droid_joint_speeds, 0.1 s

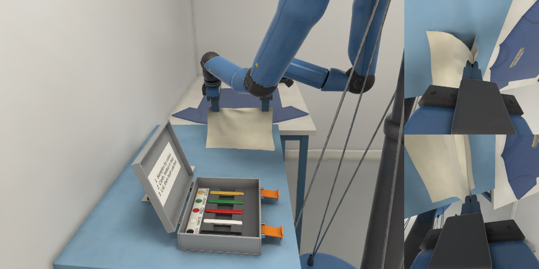R joints -19 -8 118 -19 -105 -15, 397 -185 139, 15 -29 -95, 44 -84 33, 3. L joints -27 28 70 11 -83 55, 579 -89 140, 15 -29 -95, 44 -84 32, 3. Torso joints 821. Base. Camera -148 932 579, 57 -72 -41, -80 -60 -7

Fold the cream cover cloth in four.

[0.19, 0.12, 0.28, -0.46, -0.14, -0.47, 0.94, -0.06, 0.22, 0.03, 0.23, 0.10, 0.09, 0.94, 0.000, 0.000, 0.000, 0.00]
